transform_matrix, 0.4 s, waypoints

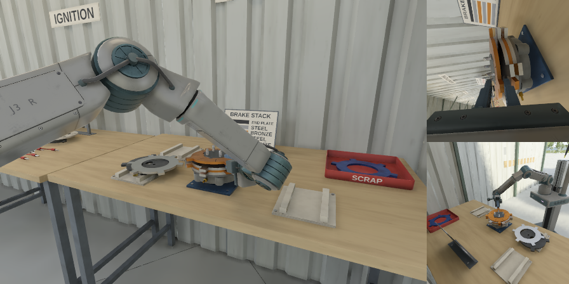R 732 222 113, 23 95 -22, -6 -22 -97, 22. Base. Camera 287 -326 370, 56 79 -27, 81 -58 -2
matrix: 0.970 -0.059 0.235 0.732 -0.242 -0.217 0.946 0.222 -0.005 -0.974 -0.225 0.113; gripper: 0.022
base: 0.000 0.000 0.000

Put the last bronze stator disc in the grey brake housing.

matrix: 0.970 -0.103 0.219 0.730 -0.242 -0.397 0.885 0.216 -0.005 -0.912 -0.410 0.105
